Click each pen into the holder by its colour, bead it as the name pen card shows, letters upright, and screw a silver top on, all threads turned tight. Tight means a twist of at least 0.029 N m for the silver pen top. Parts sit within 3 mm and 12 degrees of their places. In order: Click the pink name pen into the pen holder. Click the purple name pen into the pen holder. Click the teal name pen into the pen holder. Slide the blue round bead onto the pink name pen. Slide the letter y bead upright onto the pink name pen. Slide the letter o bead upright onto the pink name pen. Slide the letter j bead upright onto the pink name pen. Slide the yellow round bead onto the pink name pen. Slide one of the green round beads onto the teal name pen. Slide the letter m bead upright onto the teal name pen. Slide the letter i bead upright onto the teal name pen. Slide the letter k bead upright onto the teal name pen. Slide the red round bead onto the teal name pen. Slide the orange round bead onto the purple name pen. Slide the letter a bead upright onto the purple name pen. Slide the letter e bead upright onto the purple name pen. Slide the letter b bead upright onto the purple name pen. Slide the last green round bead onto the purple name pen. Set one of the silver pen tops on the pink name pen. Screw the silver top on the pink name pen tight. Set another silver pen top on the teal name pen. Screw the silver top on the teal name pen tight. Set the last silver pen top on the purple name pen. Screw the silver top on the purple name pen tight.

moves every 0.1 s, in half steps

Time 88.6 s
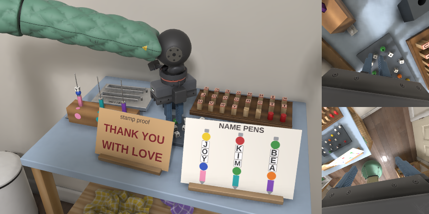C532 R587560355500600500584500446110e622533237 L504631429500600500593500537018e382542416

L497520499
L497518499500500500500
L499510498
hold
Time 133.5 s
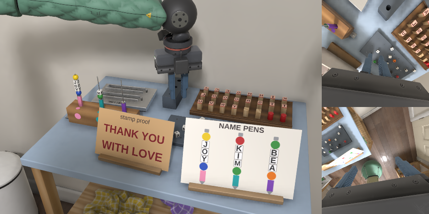C532 R587560355500600500584500446110e622533237 L507612431500600499599500515019e383534414

L583556478502476499500
L581562479499476498500
L566556482499482498500
L542546488502488499500e565524504
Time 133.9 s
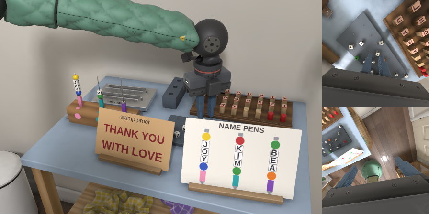C532 R587560355500600500584500446110e622533237 L525625427500600499595501532019e402539416

L517528494502494499500e539516502
L503510497
L497500499499500498500
hold
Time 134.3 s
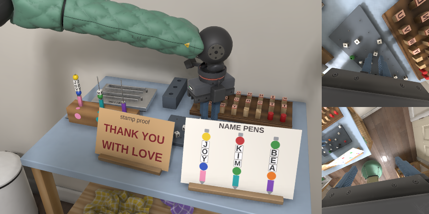C532 R587560355500600500584500446110e622533237 L527629427500600500594500534019e405540416

hold
hold
hold
L494498502
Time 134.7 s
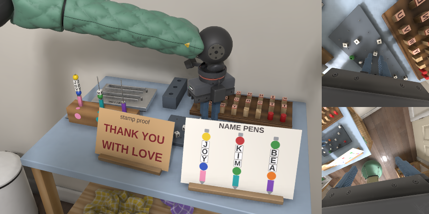C532 R587560355500600500584500446110e622533237 L528629427500600500594500534019e405540416

hold
hold
hold
hold
L498506501
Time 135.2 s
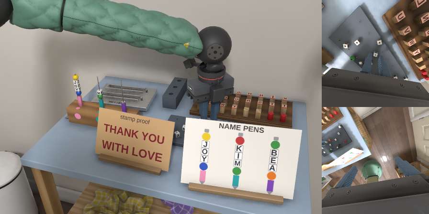C532 R587560355500600500584500446110e622533237 L527629427500600500594500534019e405540416

L498516501500502500500
L497522499
L497520499
L497510499
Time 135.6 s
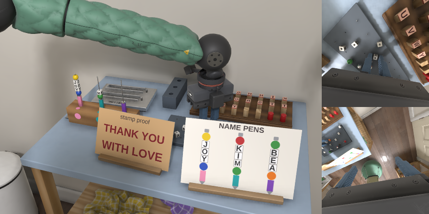C532 R587560355500600500584500446110e622533237 L527634427500600500594500533019e405542417

hold
hold
L497498499500500500481
hold
hold
